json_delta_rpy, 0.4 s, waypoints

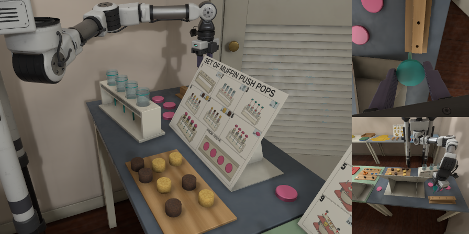R 839 109 187, 1 0 -100, 96 27 1, 40. Base. Camera 187 -840 550, 43 78 -45, 88 -48 0

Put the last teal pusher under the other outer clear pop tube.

{"arm": {"position": {"x": -148.1, "y": -25.4, "z": 71.8}, "rotation": {"roll": -0.5, "pitch": 0.1, "yaw": -4.8}, "grip": 0.31}, "base": {"forward": -0.1, "left": -0.1, "turn_left": 0.0}}
